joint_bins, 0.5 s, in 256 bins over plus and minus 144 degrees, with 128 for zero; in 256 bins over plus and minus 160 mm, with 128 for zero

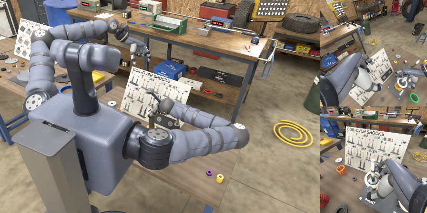R joints 77 47 -89 127 38 -57 108, 483 -30 956, 2 58 -82, 100 -4 -1, 35, tips 15 12 114, 15 81 115, 6 45 64, -10 42 58, -22 41 52. L joints 123 38 -109 84 131 -53 17, 581 82 1182, -22 -39 -89, -87 50 0, 47, tips 15 -4 124, 15 -89 125, 6 -43 74, -10 -40 66, -21 -39 59. Torso joints 671. Base. Camera -372 -400 1687, 75 29 -60, 39 -92 5

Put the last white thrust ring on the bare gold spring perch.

123 128 126 126 122 131 129 53 128 128 128 128 128 128 128 128 128 128 128 128 128 128 128 128 128 128 128 128 128 128 126 128 128 128 128 128 128 128 128 128 128 128 128 128 128 128 128 128 128 128
